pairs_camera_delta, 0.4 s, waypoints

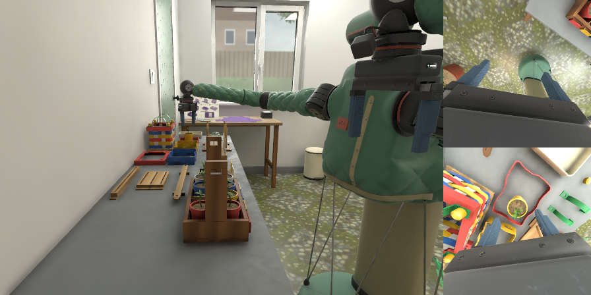R -199 -145 1575, -1 97 23, 67 -16 72, 72. L 263 -18 428, 0 97 23, -30 -22 93, 110. Base. Camera 351, 1 -97 -23

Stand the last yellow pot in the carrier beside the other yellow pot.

R: position x=+0 y=+62 z=+14 rotation rx=+0.0 ry=+0.1 rz=-0.2 | L: position x=+0 y=+0 z=+0 | base forward=+0 left=+0 turn_left=+0.0
